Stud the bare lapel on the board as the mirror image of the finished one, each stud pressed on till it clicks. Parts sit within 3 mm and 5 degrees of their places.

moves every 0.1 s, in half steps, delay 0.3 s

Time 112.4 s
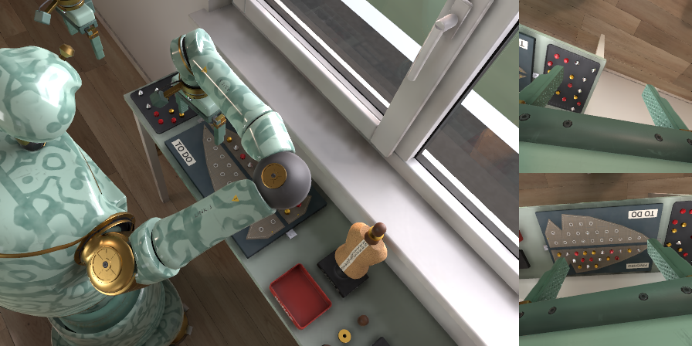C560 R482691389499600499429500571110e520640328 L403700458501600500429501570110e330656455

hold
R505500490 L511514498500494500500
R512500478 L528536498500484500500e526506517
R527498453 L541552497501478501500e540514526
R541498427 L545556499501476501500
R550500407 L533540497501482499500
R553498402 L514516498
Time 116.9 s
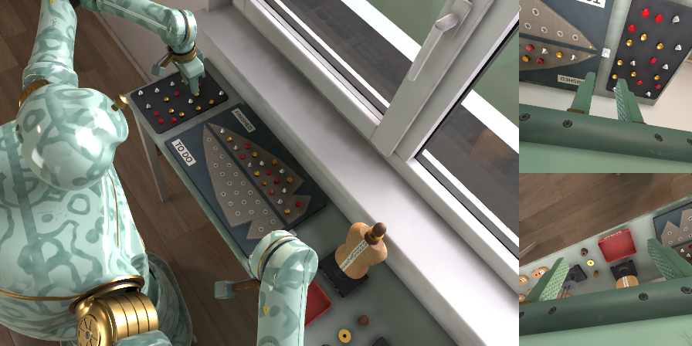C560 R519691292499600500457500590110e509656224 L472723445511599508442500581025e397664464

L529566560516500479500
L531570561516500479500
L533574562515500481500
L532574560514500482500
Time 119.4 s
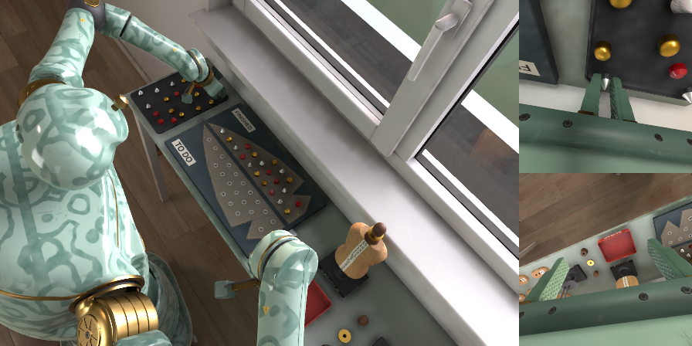C560 R519691292499600500457500590110e509656224 L491763475539587529441500581014e406680465

L495488497
L487472491
L482458479
L479452462
L479456437e480484499
L482468414
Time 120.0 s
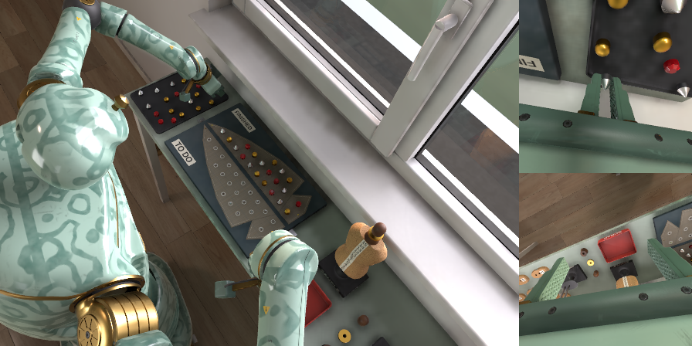C560 R519691292499600500457500590110e509656224 L489758473539587529441500581014e402678465

L487482399
L493494393
L496504392
L494510395
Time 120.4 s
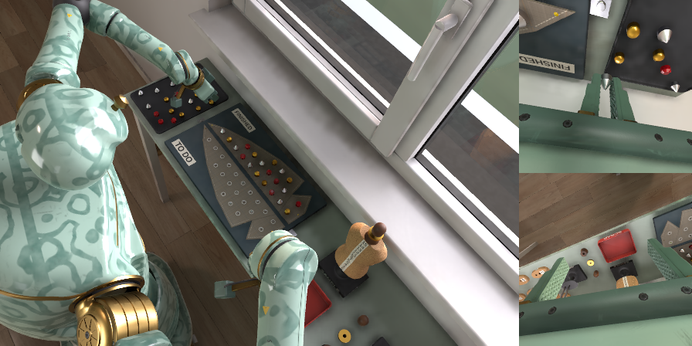C560 R519691292499600500457500590110e509656224 L485751455539587529441500581014e400676465

L495512407499500497500e568502495
L496514426
L497514453
L499512479
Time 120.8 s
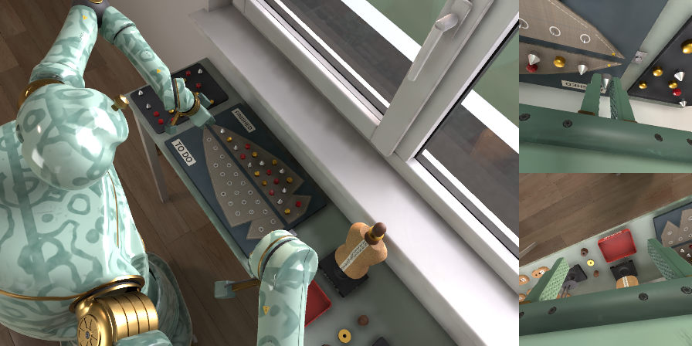C560 R519691292499600500457500590110e509656224 L483752436539588529441499581014e409677465

L499506493
hold
hold
hold
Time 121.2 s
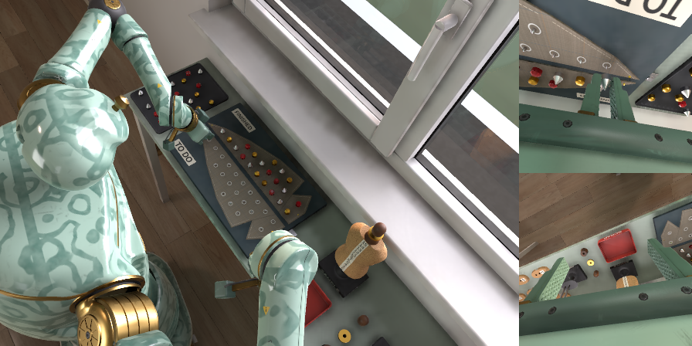C560 R519691292499600500457500590110e509656224 L483755427539587529441500581014e419678464

L500510500
L500520500
L498522499
L499516502
L499514502
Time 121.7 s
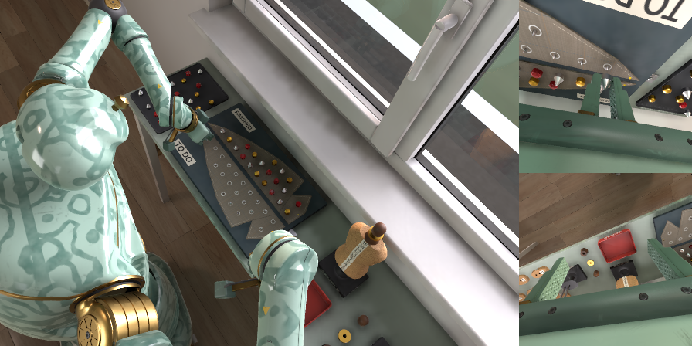C560 R519691292499600500457500590110e509656224 L483756427539587528441500581014e420679464

L502516501
L503522504
L503528504
L503526504498500504500
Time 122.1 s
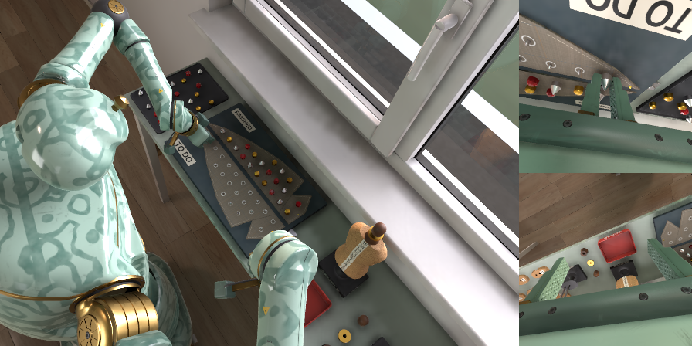C560 R519691292499600500457499590110e509656224 L483759427540587529441500581014e420681463

L501522503
L499510502
L496496500
L496494498
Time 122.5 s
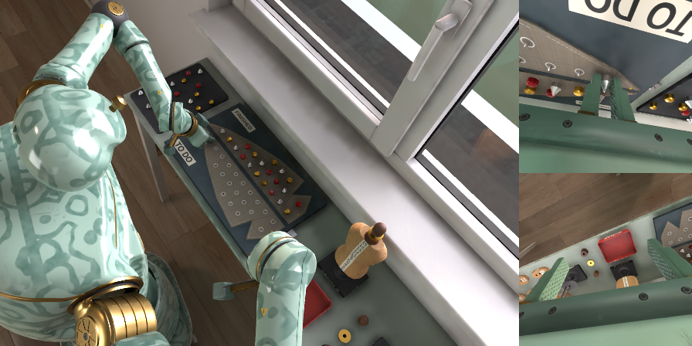C560 R519691292499600500457499590110e509656224 L483760427541587529441500581014e421682463

L498494499
hold
hold
hold
